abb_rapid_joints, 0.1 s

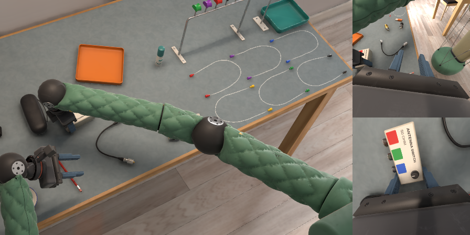R joints 77 -14 -71 34 -125 100 132, 962 211 818, 0 -24 -97, -100 -3 0, 55. L joints 36 42 -13 99 113 -99 107, 733 308 966, -18 -87 -46, -93 31 -22, 40. Torso joints 590. Camera 75 701 2396, 37 -43 -82, -58 -80 16
T_ROB_R: MoveAbsJ [77.1,-14.1,-71.1,33.6,-125.4,100.3,132.4], vmax, fine, tool0;
T_ROB_R: g_MoveTo 54.7;
T_ROB_L: MoveAbsJ [35.5,41.6,-13.2,99.1,113.4,-98.8,107.0], vmax, fine, tool0;
T_ROB_L: g_MoveTo 40.2;
Set_torso [589.9];

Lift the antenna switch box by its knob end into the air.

T_ROB_R: MoveAbsJ [77.6,-14.0,-71.0,33.8,-125.2,100.8,132.4], vmax, fine, tool0;
T_ROB_R: g_MoveTo 44.8;
